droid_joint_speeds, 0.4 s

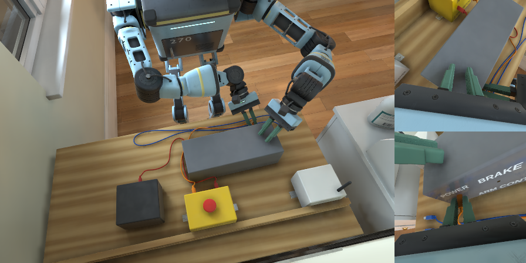R joints 111 -5 -99 93 -151 77 115, 520 166 53, 72 27 -64, 6 -94 -34, 12. L joints 93 44 -53 94 -93 72 -24, 604 176 116, 27 -56 -78, -90 -43 -1, 24. Torso joints 361. Base. Camera 989 -84 869, -51 3 -86, 16 98 -6

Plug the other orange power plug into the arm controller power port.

[-0.01, 0.00, 0.02, 0.10, 0.01, 0.08, 0.02, 1.00, 0.04, 0.03, 0.06, 0.04, 0.05, 0.01, 0.03, 0.78, 0.000, 0.001, 0.000, -0.001]
